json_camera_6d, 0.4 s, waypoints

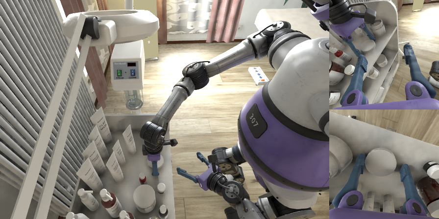R -41 228 803, 1 69 73, 4 73 -69, 88. L 101 214 732, -56 -23 79, 79 -45 42, 92. Camera 1435, -1 -69 -73
{"right": {"position": [-0.041, 0.228, 0.803], "rotation": [0.999, -0.038, 0.024, 0.044, 0.726, -0.686], "gripper": 0.088}, "left": {"position": [0.101, 0.214, 0.732], "rotation": [-0.262, -0.860, -0.438, 0.786, -0.454, 0.419], "gripper": 0.092}}

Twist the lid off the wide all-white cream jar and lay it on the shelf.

{"right": {"position": [-0.025, 0.103, 0.735], "rotation": [0.971, 0.237, 0.036, -0.121, 0.613, -0.781], "gripper": 0.088}, "left": {"position": [0.101, 0.214, 0.731], "rotation": [-0.262, -0.860, -0.438, 0.786, -0.453, 0.420], "gripper": 0.092}}
